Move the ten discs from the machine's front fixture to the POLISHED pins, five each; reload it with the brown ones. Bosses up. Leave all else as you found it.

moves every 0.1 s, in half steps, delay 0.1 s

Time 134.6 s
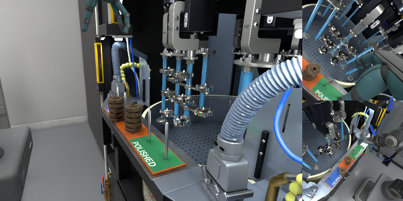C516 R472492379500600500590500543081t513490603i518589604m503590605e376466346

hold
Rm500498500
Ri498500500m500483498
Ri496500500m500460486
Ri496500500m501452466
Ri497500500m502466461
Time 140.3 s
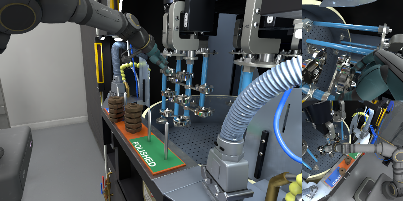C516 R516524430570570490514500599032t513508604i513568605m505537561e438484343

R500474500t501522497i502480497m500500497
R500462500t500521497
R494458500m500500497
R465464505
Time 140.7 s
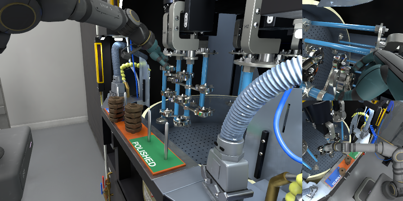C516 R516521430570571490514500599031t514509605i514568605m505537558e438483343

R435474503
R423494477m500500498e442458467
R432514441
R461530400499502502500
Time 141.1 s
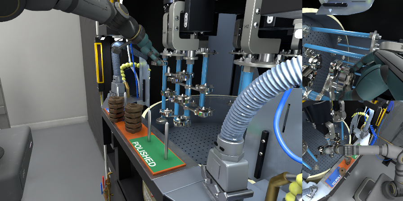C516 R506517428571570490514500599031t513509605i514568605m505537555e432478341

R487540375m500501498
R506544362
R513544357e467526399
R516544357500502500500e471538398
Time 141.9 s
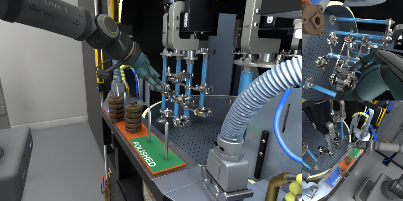C516 R507531385570570489516500599031t513509605i514568605m505538553e418482312

R513542363500502500500
R511536381
R509528408499502502500
R506518443
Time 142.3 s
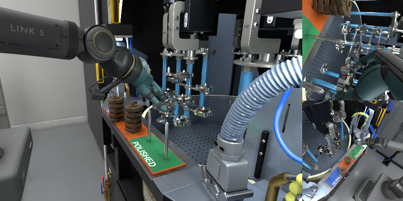C516 R509538364570570489516500599031t513509605i514568605m505538553e412495297

hold
hold
hold
hold
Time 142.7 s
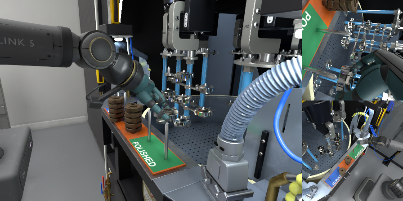C516 R510540358570571488517500599031t513509605i514568605m505538553e411499294

R504508501
R507520501
R507530501
R504538501
R502558501e510506501
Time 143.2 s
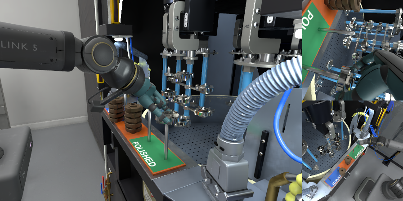C516 R511542358570571488517500599031t513509605i514568605m505538553e411500294

R502580501e514506502
R502602501e524500509
R504610501e530488520
R502598501e530498514
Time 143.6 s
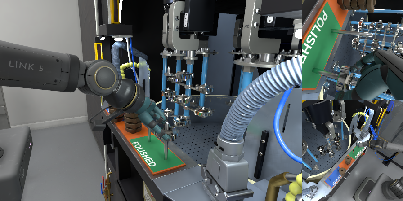C516 R511554359570571488517500599031t514509605i514568605m505538553e414500295

R500574503e523520501
R502544501e514526493
Re506520492
hold
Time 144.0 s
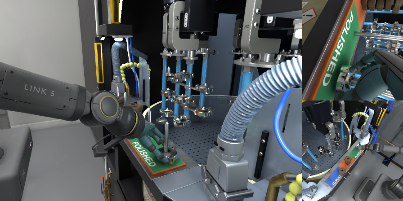C516 R511567359570571488517500599032t514509605i514568605m505538553e417502296

hold
R502500501
hold
hold
Re498512493
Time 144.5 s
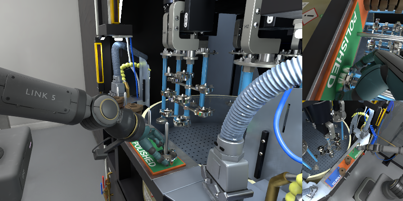C516 R511568359570571488517500599031t514509605i514568605m505538553e418503295

Re497544479
Re494572469
Re493596465
Re493604471
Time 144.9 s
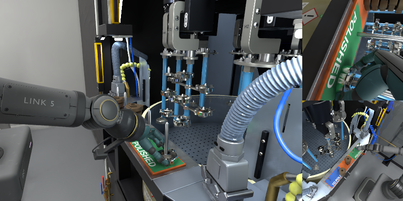C516 R511568359570571488517500599032t514509605i513568605m505538553e417508293

Re491608477
hold
hold
hold
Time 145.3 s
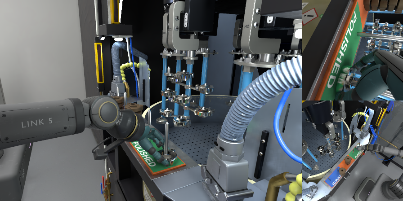C516 R511568359570571488517500599032t514509605i513568605m505538553e416524288

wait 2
Rt500514498i501487498
R503498500t500503500i500497500
R502492501t500499500i500501500
R499486502t500499500i500502500
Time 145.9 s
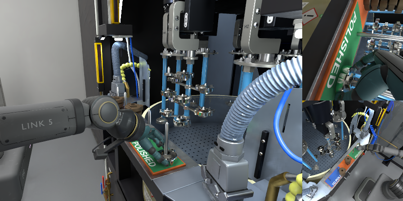C516 R511568359570571488517500599033t514507605i514568605m505538553e416525288

R497482500t499499500i500502500
R496480502t499498500i500502500
R496478502t499494500i500507500m500499502
R497476500i499508500m500499506
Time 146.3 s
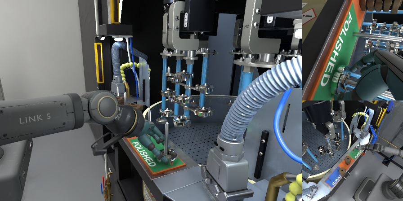C516 R510565359570571488517500599037t514505605i514571606m505538553e416524288

R497470500m500498506
R499456502m500499506
R499426502m500500504e496476502
R499396504e497470503
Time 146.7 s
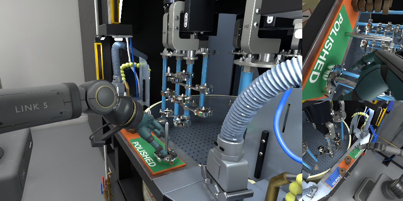C516 R510560359570571488517500599044t513500605i513578606m505536560e415521288

R496382523m500501502
R493388549500502500500
R485418587500504500500
R479448615e548432545
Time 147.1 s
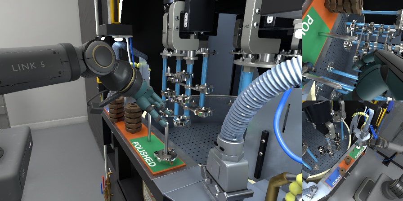C516 R509542363569571487518501598045t513500605i513578606m505537562e416515290

R475470636501504498500e557436556
R474478643501504498500e566442568
R477480645501506498500e568442581
R480482645500508497500e572448594
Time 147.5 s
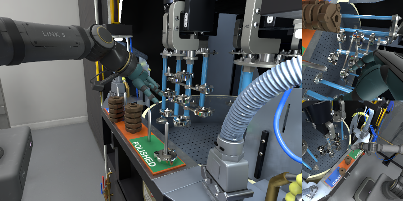C516 R505536384569571485520501598045t513500605i513578606m505537562e424504298

R492482647500512497500
R505482647500518497500
R517482648501524496500
R526482647500530494500e561478664
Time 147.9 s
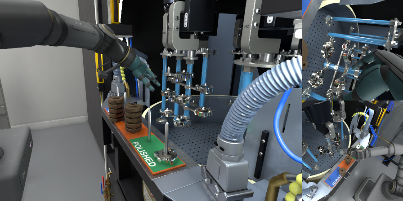C516 R503534408568570479528501596045t513500605i513578606m505537562e437495316

R529482647498532493500e552496674
R531482646498532493500e540514682
R531484646500532494500e522526688
R537486640500532494500e505544690
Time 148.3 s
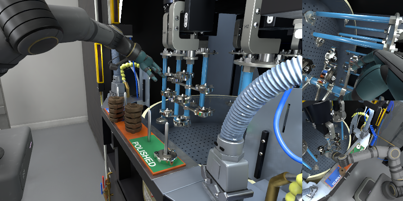C516 R508531432565568467545501590045t513500605i513578606m505537562e446493344

R546492614500530494500e491554673
R558500577498524496500
R568510525498516496500
R567520486
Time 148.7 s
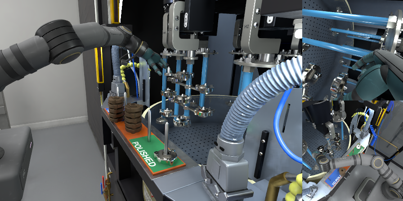C516 R515529450560567456559500581045t513500605i513578606m505537562e445501373

R555528468
R539530472
R521524484
hold
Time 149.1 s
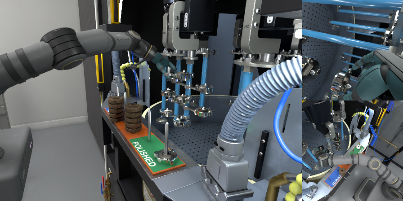C516 R524533447560566455560500580045t513500605i513578606m505537562e446505376

R504506495
hold
hold
hold
hold
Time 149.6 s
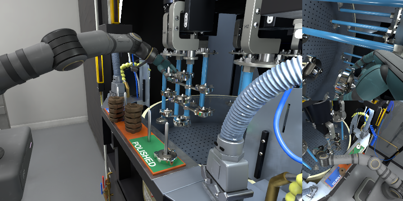C516 R524535446560566455560500580045t513500605i513578606m505537562e446505375

hold
R501498496
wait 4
R498498499t499504500i500495500
Rt499510500i500490500
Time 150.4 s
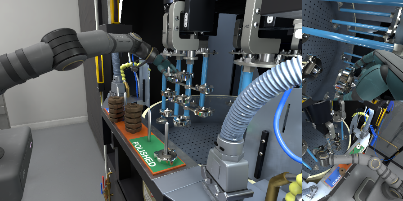C516 R524534446560566455560500580045t513500605i513578606m505537562e446505375

Rt500511500i500489500
R500498497t500509500i500496500
Rt501500500
Rt501507500i501491500m500500498
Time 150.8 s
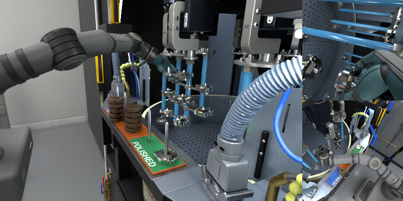C516 R524534446560566455560500580034t513507605i513570606m505537562e446505375

Rt501514499i502483498m500500497
Rt500518498i501481497
R500486497t500520497i501481496m500500497
R500474497t500521497i501481497m500500497
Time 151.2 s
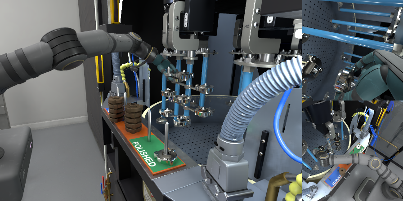C516 R524534446560566455560500580032t513507605i513567605m505537560e446505375

R500460497t501521497
R496456502i502482497m500500497
R473462519
R446474533e489492517
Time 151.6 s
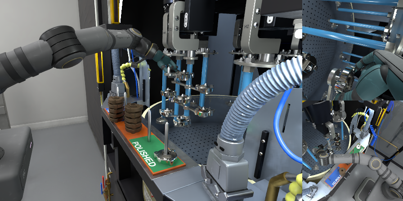C516 R524530446560566455560500580032t513508605i513567605m505537557e445504375

R418486523500502500500t500520497m500500498
R404496496
R406500450500506500500
R414506412499508502500m500501498e498442399
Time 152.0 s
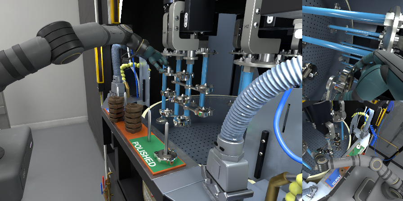C516 R513527449560566455561500580032t513508605i513567605m506537554e444500375

R419510388499508502500e493442387
R424512379499508502500e484446385
R427512376499508502500e474450387
R432512373499510502500e465456392
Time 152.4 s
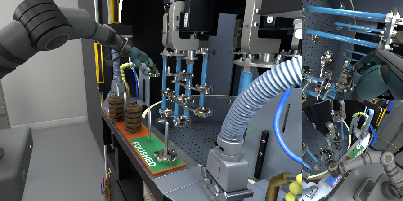C516 R500528434559566453563499578032t513508604i513567605m506538552e443491357

R450514370499512502500e462466393
R475518364499514502500e462478395
R506520365499514502500e465492398
R529520365499516502500e467502405
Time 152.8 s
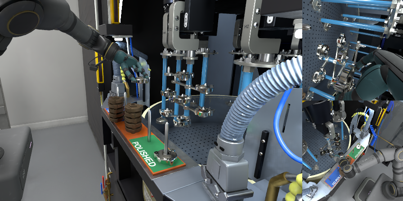C516 R491530416557565450566499575032t513508604i513567605m506538552e438485339

R545520368499516502500e469510412
R552520369499516502500e468516416
R555520369500516500500e468518423
R554520370500514500500e465518429
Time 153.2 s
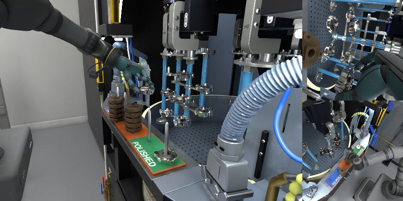C516 R497534391552566445573500568032t513508604i513567605m506538552e433486324

R553520372500514500500e466520435
R551520376500514500500e468520442
R545516394500512500500e473518454
R535512417500510500500
